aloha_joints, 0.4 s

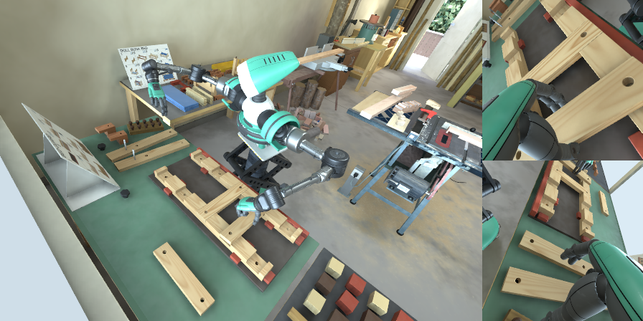R joints 109 68 -79 87 126 -91 -65, 505 -293 167, 1 1 -100, 0 100 1, 93, tips 15 -7 124, 24 101 126, 6 101 125, -10 40 66, -21 39 60. L joints 56 103 -46 100 127 -77 -79, 400 460 67, -1 14 -99, -26 96 14, 51, tips 15 -13 124, 24 -79 125, 6 -79 125, -10 -43 56, -22 -42 51. Torso joints 161. Base. Camera 830 851 849, -49 -58 -65, -84 52 16
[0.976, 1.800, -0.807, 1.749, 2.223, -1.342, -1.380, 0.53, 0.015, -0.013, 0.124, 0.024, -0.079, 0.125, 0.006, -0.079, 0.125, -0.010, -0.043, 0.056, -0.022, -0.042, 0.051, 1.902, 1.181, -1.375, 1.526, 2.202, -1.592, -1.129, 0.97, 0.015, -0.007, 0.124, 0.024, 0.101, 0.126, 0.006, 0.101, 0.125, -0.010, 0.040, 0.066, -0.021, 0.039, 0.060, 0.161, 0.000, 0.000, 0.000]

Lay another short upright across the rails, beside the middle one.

[0.988, 1.810, -0.854, 1.727, 2.307, -1.319, -1.446, 0.38, 0.017, -0.040, 0.119, 0.023, -0.067, 0.123, 0.006, -0.066, 0.122, -0.010, -0.043, 0.056, -0.021, -0.041, 0.051, 1.902, 1.182, -1.375, 1.526, 2.202, -1.592, -1.129, 0.96, 0.015, -0.006, 0.125, 0.024, 0.100, 0.126, 0.006, 0.101, 0.125, -0.010, 0.040, 0.066, -0.021, 0.039, 0.060, 0.161, 0.000, 0.000, 0.000]
